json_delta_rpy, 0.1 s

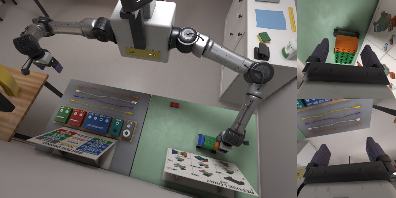R 316 -450 436, 0 0 -100, 0 -100 0, 94. L 442 545 111, 0 0 -100, 100 -10 0, 84. Camera 689 231 1110, -40 -16 -90, -23 97 -7

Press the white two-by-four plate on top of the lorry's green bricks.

{"left": {"position": {"x": -11.8, "y": 17.3, "z": 1.5}, "rotation": {"roll": 0.2, "pitch": 0.1, "yaw": -4.7}}}
